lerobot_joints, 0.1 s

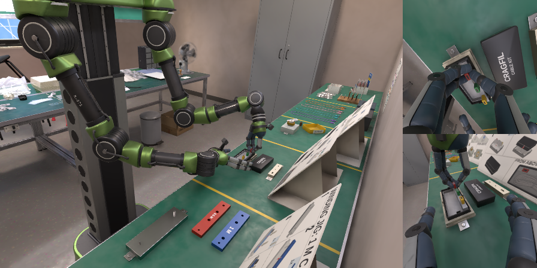R joints -34 17 70 77 -75 12, 497 273 61, 35 88 -31, 93 -37 0, 126, tips 0 -75 146, 12 74 147, -12 74 147. L joints 30 12 102 32 -98 127, 503 409 51, -10 1 -99, 83 -55 -9, 0, tips 0 7 145, 12 -6 145, -12 -9 147. Torso joints 591. Base. Camera 902 -555 596, -54 73 -43, 79 61 5
{"right_j1.pos": -33.9, "right_j2.pos": 16.8, "right_j3.pos": 70.4, "right_j4.pos": 76.5, "right_j5.pos": -75.4, "right_j6.pos": 12.5, "right_grip.pos": 100, "right_thumb_x.pos": 0.0, "right_thumb_y.pos": -74.9, "right_thumb_z.pos": 145.6, "right_index_x.pos": 11.5, "right_index_y.pos": 73.7, "right_index_z.pos": 146.7, "right_middle_x.pos": -11.5, "right_middle_y.pos": 73.7, "right_middle_z.pos": 146.7, "left_j1.pos": 30.2, "left_j2.pos": 12.5, "left_j3.pos": 101.6, "left_j4.pos": 32.2, "left_j5.pos": -97.7, "left_j6.pos": 126.6, "left_grip.pos": 0, "left_thumb_x.pos": 0.0, "left_thumb_y.pos": 6.9, "left_thumb_z.pos": 144.6, "left_index_x.pos": 11.5, "left_index_y.pos": -5.7, "left_index_z.pos": 145.3, "left_middle_x.pos": -11.5, "left_middle_y.pos": -8.7, "left_middle_z.pos": 146.6, "t1.pos": 591.1, "forward.pos": 0.0, "left.pos": 0.0, "turn_left.pos": 0.0}

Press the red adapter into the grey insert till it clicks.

{"right_j1.pos": -33.9, "right_j2.pos": 16.9, "right_j3.pos": 70.3, "right_j4.pos": 76.5, "right_j5.pos": -75.4, "right_j6.pos": 12.5, "right_grip.pos": 100, "right_thumb_x.pos": 0.0, "right_thumb_y.pos": -74.8, "right_thumb_z.pos": 145.6, "right_index_x.pos": 11.5, "right_index_y.pos": 73.6, "right_index_z.pos": 146.8, "right_middle_x.pos": -11.5, "right_middle_y.pos": 73.6, "right_middle_z.pos": 146.8, "left_j1.pos": 30.3, "left_j2.pos": 12.1, "left_j3.pos": 100.9, "left_j4.pos": 32.1, "left_j5.pos": -96.8, "left_j6.pos": 126.0, "left_grip.pos": 0, "left_thumb_x.pos": 0.0, "left_thumb_y.pos": -4.8, "left_thumb_z.pos": 139.3, "left_index_x.pos": 11.5, "left_index_y.pos": 0.1, "left_index_z.pos": 143.0, "left_middle_x.pos": -11.5, "left_middle_y.pos": 5.1, "left_middle_z.pos": 140.8, "t1.pos": 590.6, "forward.pos": 0.0, "left.pos": 0.1, "turn_left.pos": 0.0}
